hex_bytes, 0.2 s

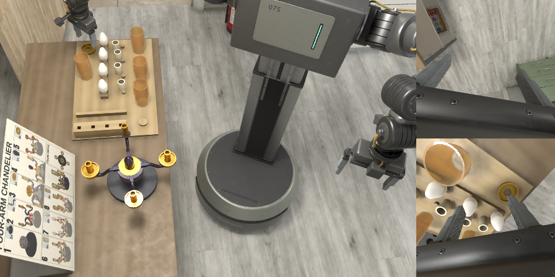R -399 1230 1210, 0 100 0, -79 0 62, 72. L 448 925 480, 0 100 0, 94 0 -34, 110. Base. Camera 1369, 5 85 53, 100 -6 0

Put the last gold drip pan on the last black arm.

6F19B88CF80080080057E800800800800800800000800800800
